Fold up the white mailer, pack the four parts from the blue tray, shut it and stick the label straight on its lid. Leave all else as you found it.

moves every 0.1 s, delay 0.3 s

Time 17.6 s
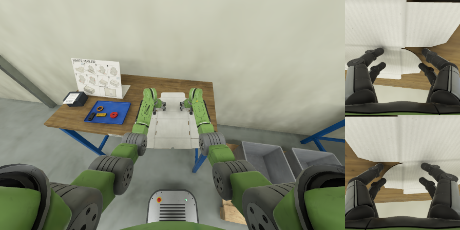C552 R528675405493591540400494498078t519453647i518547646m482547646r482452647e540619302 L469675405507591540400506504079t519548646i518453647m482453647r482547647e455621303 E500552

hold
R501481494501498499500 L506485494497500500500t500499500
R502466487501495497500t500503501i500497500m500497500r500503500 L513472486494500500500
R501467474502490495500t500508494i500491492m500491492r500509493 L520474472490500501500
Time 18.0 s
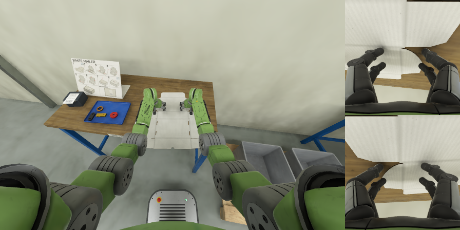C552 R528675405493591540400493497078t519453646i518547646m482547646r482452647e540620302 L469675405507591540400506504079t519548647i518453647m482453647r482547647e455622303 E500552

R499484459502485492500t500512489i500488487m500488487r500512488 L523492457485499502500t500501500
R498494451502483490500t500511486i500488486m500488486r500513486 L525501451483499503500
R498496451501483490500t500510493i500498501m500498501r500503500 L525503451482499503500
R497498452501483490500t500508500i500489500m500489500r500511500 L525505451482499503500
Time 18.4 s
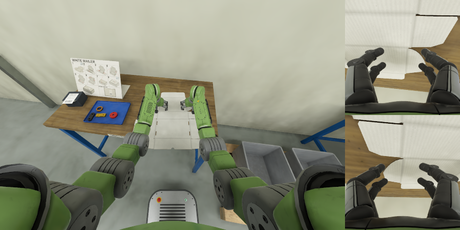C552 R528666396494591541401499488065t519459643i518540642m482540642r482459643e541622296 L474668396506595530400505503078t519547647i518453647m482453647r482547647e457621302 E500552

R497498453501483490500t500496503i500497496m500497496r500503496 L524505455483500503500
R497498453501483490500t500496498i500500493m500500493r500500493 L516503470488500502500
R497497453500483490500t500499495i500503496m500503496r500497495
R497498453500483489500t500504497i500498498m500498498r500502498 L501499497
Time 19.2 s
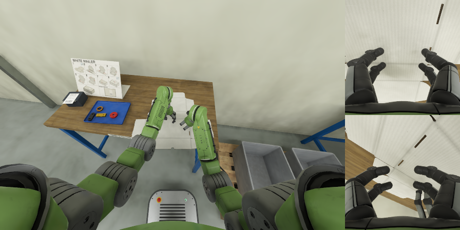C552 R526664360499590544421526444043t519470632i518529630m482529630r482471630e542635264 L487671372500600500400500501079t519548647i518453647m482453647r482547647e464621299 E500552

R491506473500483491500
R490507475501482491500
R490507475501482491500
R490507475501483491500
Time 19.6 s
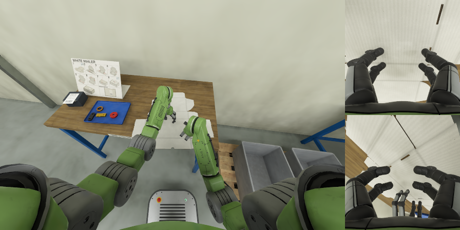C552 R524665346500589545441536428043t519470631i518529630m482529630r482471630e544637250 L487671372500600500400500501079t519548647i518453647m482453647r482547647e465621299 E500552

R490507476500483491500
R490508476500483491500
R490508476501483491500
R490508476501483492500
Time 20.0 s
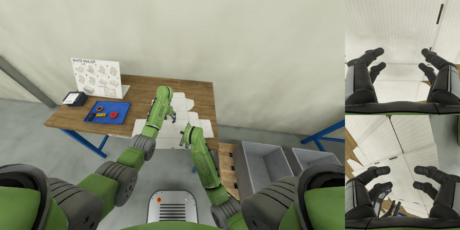C552 R520668336501589546465543417044t519470631i518530630m482530630r482470630e547637241 L487671372500600500400500501079t519548647i518453647m482453647r482547647e465621299 E500552

R491507477500484492500
R494504485500489495500
hold
hold
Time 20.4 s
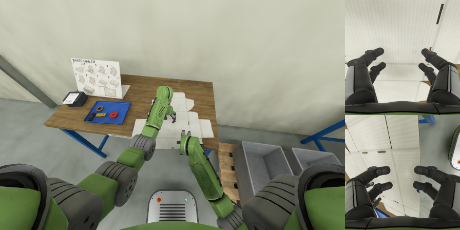C552 R516671327501588547492547412044t519470631i518530630m482530630r482470630e551637234 L487671372500600500400500501079t519548647i518453647m482453647r482547647e465621299 E500552

R500500499
hold
hold
R499500499
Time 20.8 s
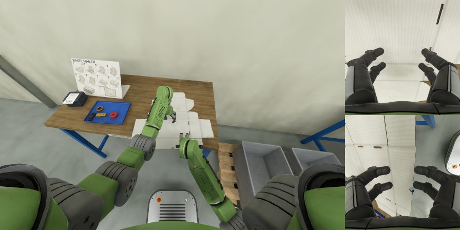C552 R515672325500588547499547412044t519470631i518530630m482530630r482470630e553636231 L487671372500600500400500501079t519548647i518453647m482453647r482547647e465621299 E500552

L499500499
hold
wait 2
R499510499 L499509496
R499520498 L498518494
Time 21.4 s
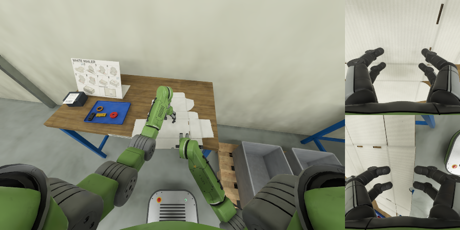C552 R515672325500588547499547412044t519470631i518530630m482530630r482470630e553637231 L487671372500600500400500501079t519548647i518453647m482453647r482547647e464621299 E500552

R499526497 L498522494
R499523500 L499518497
R499515511 L500512498
R500505521 L499511498
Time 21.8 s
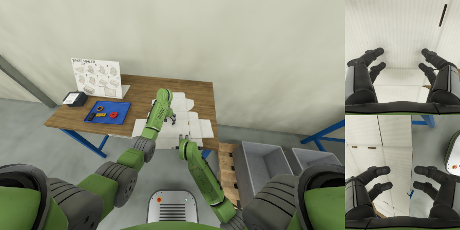C552 R515678324500588547499547412044t519470631i518530630m482530630r482470630e553637231 L486676371500600500400500501079t519548647i518453647m482453647r482547647e464622298 E500552

R500495519
R499489509 Lt499499500
R499481503 Li500498501
R500474505i500499500m500499500 Lm500498500r500499501
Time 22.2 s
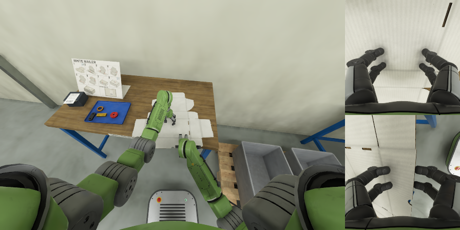C552 R514683331500588547499547412044t519470631i518530630m482530630r482470630e552639235 L487677373500600501400500501079t519548647i518453646m482453646r482548646e464623299 E500552

R500471512498500500500
R499471519496500500500
R499475526495500499500i500497499m500496499
R500480531495500499500i500496499 Li500498501m500500501r500498501
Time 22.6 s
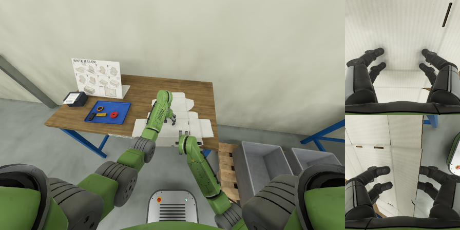C552 R515675332500588547499547412046t519470631i518532631m482532631r482470630e550638237 L486677372500600501400500501079t518548647i518453646m482453646r482548646e464623299 E500552

R500487534494500500500i500495499m500495499 Lt500500499
R500495535494500500500i500495499m500495499 Li500497501
R500503535494501500500i500495499m500495499
R500510533493501500500 Li500497501m500501500
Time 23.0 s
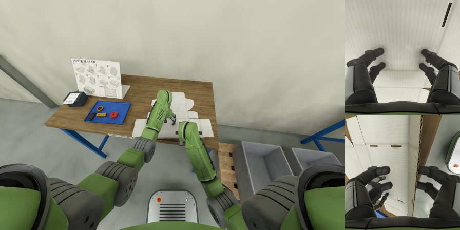C552 R515665344500592540500540408046t519470631i518532631m482532631r482470630e543635253 L486677373500600501400500500079t518547647i518453646m482452647r482548646e464623299 E500552

R500516528493500500500 Lt500500501i500497502
R500520523493500500500 Lr500498502
R500522517494500500500
R500521513496500500500 Li500497501
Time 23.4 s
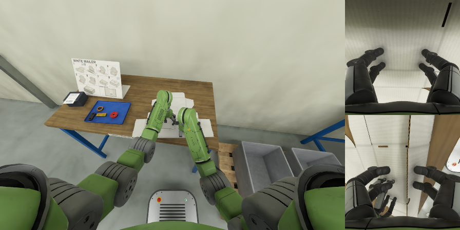C552 R515668355500595532499532405043t519470631i518529630m482529630r482470630e539633264 L486677373501600501400501500079t518548646i518453646m482452647r482548646e464623299 E500552

R500523509498500500500i500499502
R500523507i500500504m500499504
R500522506 Lr500498500
R501518504500501499500t500504500i500500506r500503500
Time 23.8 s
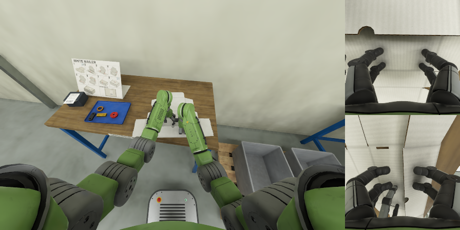C552 R514674361499597524499524403042t519470631i518528626m482528626r482470630e537631276 L486677373500600502400500501080t518548647i518452647m482452647r482548647e464623300 E500552

R500506495497501499500t500506500i500499506m500499506r500505500 Li500499500
R499493483494500499500i500499506m500499506
R493487472491500499500t500504499i500499504m500499504r500505500 Lr500497500
R486485465490500500500t500503500i500501501m500502502r500505500 L499507500t500498500i500502501m500503500r500496501
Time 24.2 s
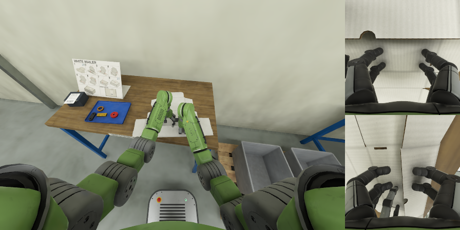C552 R514674361499597523499523403037t519472631i518525625m482526625r482471630e537631277 L486677374501600502400501501081t518548647i518451647m482452647r482548647e464623301 E500552

R480494461487500500500r500505500 L498489498t500492494i500509496m500508494r500491494
R478501463486500500500t500503500r500505500 L497468498t500489490i500512492m500512489r500487489
R484503475r500505500 L492452496500500499500t500490488i500512488m500513485r500487485
R493500487496500500500t500503500r500505500 L484453490499500498500t500489489i500512487m500511489r500489489
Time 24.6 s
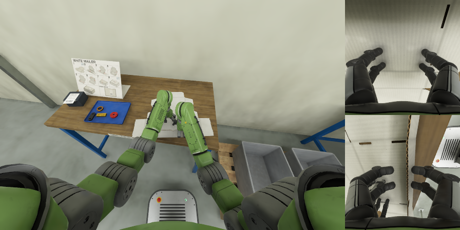C552 R511669347499599511499511401031t519477631i518525630m482526630r482477630e536628271 L486677372500600500400500501080t518546647i518451647m482453646r482547646e464623298 E500552

R499499494r500505500 L470468482498500496500i500511492m500510495r500490495
Rt500502500r500505500 L458486477498500494500t500495497i500511496m500510499r500490499
Rt500502500r500505500 L451499474497500493500t500497499i500510499m500512500r500488500
Rt500502500r500505500 L450502475497500493500t500496500i500512500m500512500r500488500
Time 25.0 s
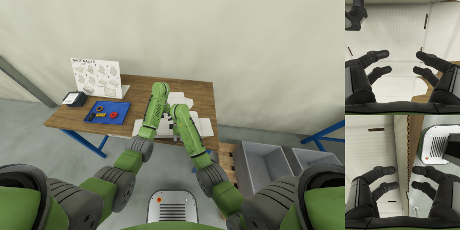C552 R506670338500600500499500400029t519480631i518526630m482527631r482483630e535626268 L482660368502600500400502501047t518531632i518468633m482470631r482530631e462620297 E500552

Rt500502500r500505500 L450503475497500493500t500494500i500511500m500506500r500495500
Rt500502500r500505500 L450503475497499493500t500492500i500505500m500505500r500495500
Rt500502500r500505500 L451503474497499493500t500489500i500504500
Rt500502500r500505500 L453503472497500493500t500498498i500506497m500507497r500493497
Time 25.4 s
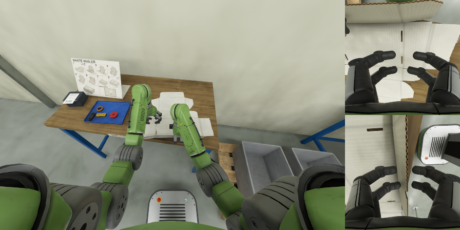C552 R506670338500600500499500400027t519483631i518526630m482527631r482490630e535626269 L461659358514599497401514501026t518525631i518483631m482484631r482516631e450623287 E500552

Rt500502500 L461507466496500494500t500493495i500517491m500516491r500484491
Rt500503500 L472511459494500495500t500498500i500500501m500499500r500501500
L489515453493500498500t500496500i500502500m500501500r500499500
Rt500502500 L502516454493500500500t500499502i500491504m500493503r500507503
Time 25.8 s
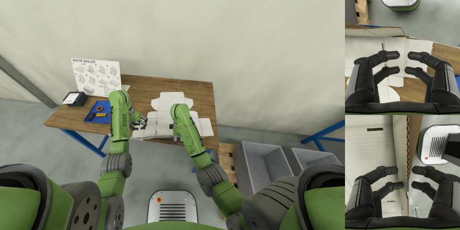C552 R506670338500600500499500400025t519485631i518526630m482527631r482495631e535626269 L444661349523597494403523499013t518518630i518489629m482489630r482511629e443622280 E500552

Rt500502500 L506511469495500500500t500499501i500495502m500496502r500504502
Rt500503500 L504504487497500500500
hold
Rt500502500
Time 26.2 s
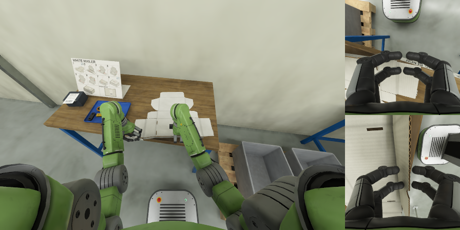C552 R506670338500600500499500400022t519488631i518526630m482527631r482496631e536626269 L440667331526596486403526497008t518513630i518490629m482489629r482511629e442621267 E500552

Rt500502500
hold
Rt500502500
Rt499502500
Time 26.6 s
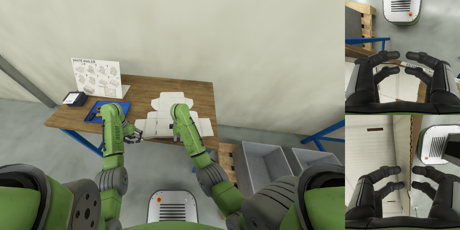C552 R506670338500600500499500400019t519491631i518526630m482527631r482496631e535626269 L440667330526595485403526497010t518513630i518487631m482487630r482513630e442620265 E500552

L501500499
R502500500t500502500
Rt500502500 L501500499
R501499499t500499499i500498500m500497499r500502499 L501499499
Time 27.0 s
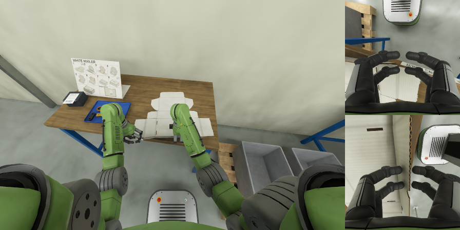C552 R506670338500600500499500400016t518493631i518526630m482527631r482496631e535626269 L440667330526595485403526497010t518513630i518487631m482487630r482513630e442620266 E500552

Rt500503496i500489496m500488496r500510494
Rt500501500i500496500m500495500r500499500
Ri500496501m500496501
Rt500498502i500501502m500501501r500498502
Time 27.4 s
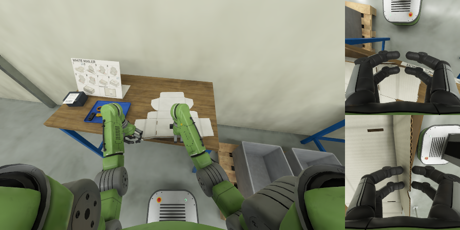C552 R506670338500600500499500400014t518494630i518525630m482525630r482497630e536626269 L440667330526595485403526497010t518513630i518487631m482487630r482513630e442620265 E500552

Rt500503497i500490496m500490496r500508495
Rt500510492i500480489m500480489r500518487
Rt500500501i500496501m500501501r500497501 B503500500
Rt500501500i500495498m500494498r500507497 B509500500
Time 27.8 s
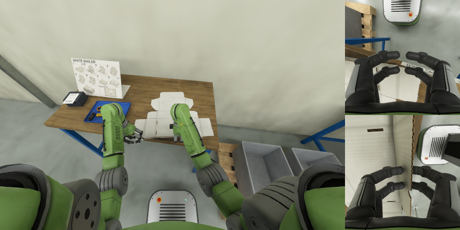C552 R506670338500600500499500400009t518495630i518520630m482520630r482497630e535626269 L440667330526595485403526497010t518513630i518487631m482487630r482513630e442620265 E500552

Rt500506496i500487493m500486493r500515490 B514500500
Rt500512490i500479486m500478486r500522482 B512500500
hold
Rt500510492i500481488m500480488
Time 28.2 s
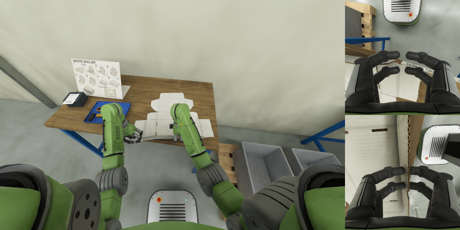C552 R506669339500600500499500400000t518498628i518515629m482516629r482499629e535626270 L440667331526595485403526497010t518513630i518487631m482487630r482513630e442621266 E500552

Ri500481489
hold
hold
hold
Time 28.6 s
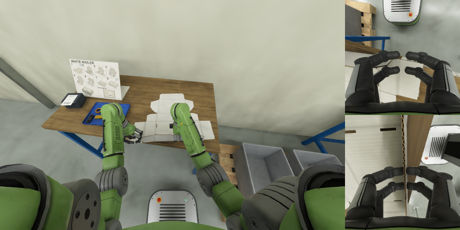C552 R506669338500600499499499400000t518499628i518514627m482515628r482500628e535626268 L440667329526595485403526497010t518513630i518487631m482487630r482513630e442620264 E500552

hold
hold
hold
R501499499500500500500
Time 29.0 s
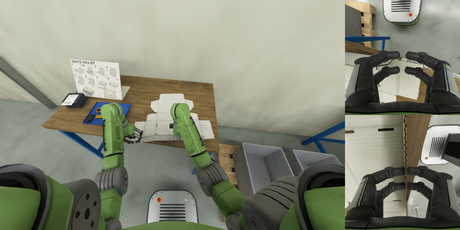C552 R506669339499600500500500400000t518499628i518514628m482515628r482500628e535626270 L440667330526595485403526497010t518513630i518487631m482487630r482513630e442620266 E500552

R501499500 B499499501
R500499504 B496498502
R500500506500501500500 B493496505
R501499507500502500500 B491494507
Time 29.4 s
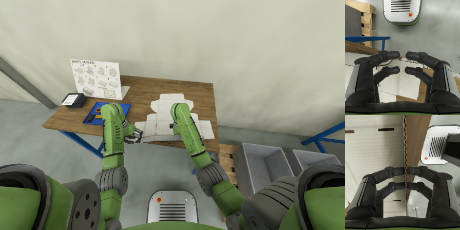C552 R506669339500600500500500400000t518499628i518514628m482515628r482500629e535626270 L440667330526595485403526497010t518513630i518487631m482487630r482513630e442620266 E500552

R501499507 B490493508
R501499507501502500500 B490494507
R501500507 B491495505
R501500504 B494497503
